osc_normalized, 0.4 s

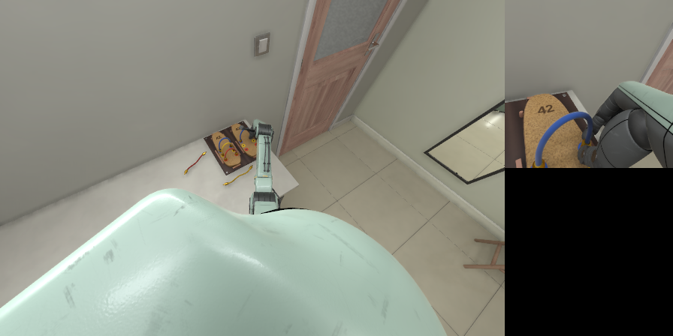R 574 511 870, -12 35 -93, 90 44 5, 1, tips 17 42 147, 22 70 150, 8 55 76, -14 52 67. Base. Head 43 60. Camera 77 44 1653, 37 34 -87, 68 -74 0

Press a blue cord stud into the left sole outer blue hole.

[0.040, -0.057, 0.088, -0.010, -0.029, 0.015, 0.94, -0.014, -0.058, 0.013, -0.007, 0.051, 0.012, 0.000, 0.000, 0.000, 0.000, 0.000, 0.000, 0.000, 0.000, 0.000, 0.000, 0.000]
